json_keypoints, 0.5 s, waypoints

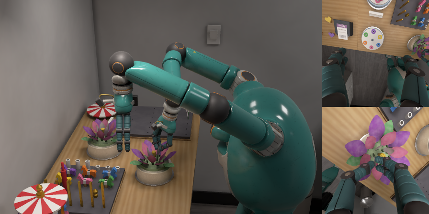R 396 -25 150, 26 -4 -96, 68 -70 21, 0, tips 0 -9 145, 12 7 147, -12 8 147. L 489 375 440, 0 1 -100, 0 -100 -1, 126, tips 0 75 145, 12 -74 147, -12 -74 147. Base. Camera 344 1600 1148, 2 -89 -45, -100 -2 -2
{"right": {"points": [364.7, -19.7, 266.2, 389.1, -17.6, 148.3, 402.7, -31.8, 152.6], "thumb": [0.0, -9.5, 145.2], "index": [11.5, 7.0, 146.8], "middle": [-11.5, 8.5, 146.6]}, "left": {"points": [489.2, 373.6, 560.2, 488.7, 301.7, 439.5, 488.8, 447.8, 441.0], "thumb": [0.0, 75.1, 145.4], "index": [11.5, -74.1, 146.5], "middle": [-11.5, -74.1, 146.5]}, "base": [0.0, 0.0, 0.000]}

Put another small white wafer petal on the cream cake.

{"right": {"points": [363.0, -18.7, 258.2, 387.7, -17.7, 140.3, 401.1, -32.0, 144.7], "thumb": [0.0, -4.9, 143.4], "index": [11.5, 2.8, 145.1], "middle": [-11.5, 5.4, 145.4]}, "left": {"points": [489.3, 373.6, 560.3, 488.8, 301.6, 439.6, 488.9, 447.7, 441.0]}, "base": [0.0, 0.2, 0.000]}
